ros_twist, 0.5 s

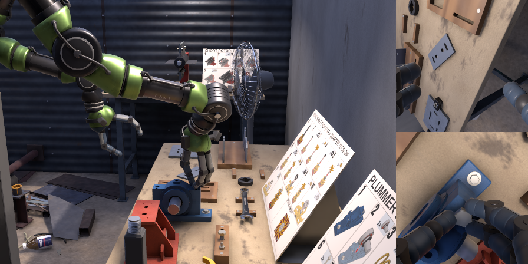R 520 -7 908, 0 -1 -100, 75 -66 1, 7, tips 0 -14 146, 12 12 147, -12 10 147. L 282 244 938, 70 14 -70, -68 -19 -71, 80, tips 0 50 145, 12 -48 146, -12 -48 146. Base. Camera 599 -1113 1350, -6 96 -27, 100 7 0

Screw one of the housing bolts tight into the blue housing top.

right_twist: {linear: {x: 0.005, y: 0.000, z: -0.001}, angular: {x: -0.01, y: 0.00, z: -2.15}}
right_gripper: {position: 0.000}
right_thumb: {thumb_x: 0.000, thumb_y: 0.005, thumb_z: -0.002}
right_index: {index_x: 0.000, index_y: -0.003, index_z: 0.001}
right_middle: {middle_x: 0.000, middle_y: 0.000, middle_z: 0.000}
left_twist: {linear: {x: -0.001, y: 0.000, z: 0.000}, angular: {x: 0.00, y: 0.00, z: 0.00}}
left_gripper: {position: 0.080}
left_thumb: {thumb_x: 0.000, thumb_y: 0.000, thumb_z: 0.000}
left_index: {index_x: 0.000, index_y: 0.000, index_z: 0.000}
left_middle: {middle_x: 0.000, middle_y: 0.000, middle_z: 0.000}
cmd_vel: {linear: {x: 0.000, y: 0.000}, angular: {z: 0.000}}
